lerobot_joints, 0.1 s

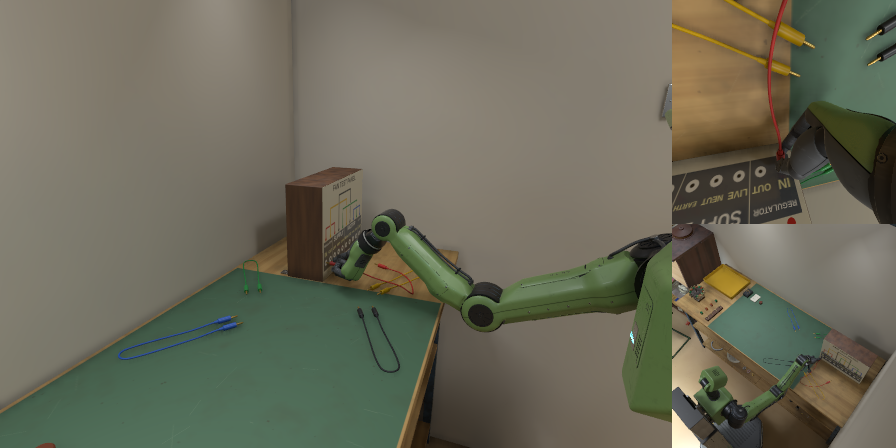R joints 58 2 72 -87 -143, 770 -224 51, 89 -39 -26, -6 46 -89, 0, tips 11 36 124, 16 56 126, 6 45 64, -10 43 56. Torso joints 458. Base. Camera 285 706 478, 45 -85 -28, -88 -47 1
{"j1.pos": 57.5, "j2.pos": 1.9, "j3.pos": 71.7, "j4.pos": -86.9, "j5.pos": -143.5, "grip.pos": 0, "thumb_x.pos": 11.4, "thumb_y.pos": 35.6, "thumb_z.pos": 124.1, "index_x.pos": 16.3, "index_y.pos": 55.9, "index_z.pos": 126.0, "middle_x.pos": 6.3, "middle_y.pos": 45.1, "middle_z.pos": 63.8, "ring_x.pos": -10.3, "ring_y.pos": 43.3, "ring_z.pos": 55.8, "t1.pos": 457.9, "forward.pos": 0.0, "left.pos": 0.0, "turn_left.pos": 0.0}

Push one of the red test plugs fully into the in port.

{"j1.pos": 57.9, "j2.pos": 1.9, "j3.pos": 70.9, "j4.pos": -86.4, "j5.pos": -143.5, "grip.pos": 0, "thumb_x.pos": 13.5, "thumb_y.pos": 47.3, "thumb_z.pos": 120.7, "index_x.pos": 18.0, "index_y.pos": 44.6, "index_z.pos": 122.0, "middle_x.pos": 6.3, "middle_y.pos": 44.8, "middle_z.pos": 63.9, "ring_x.pos": -10.2, "ring_y.pos": 43.4, "ring_z.pos": 56.1, "t1.pos": 457.9, "forward.pos": 0.0, "left.pos": 0.0, "turn_left.pos": 0.0}
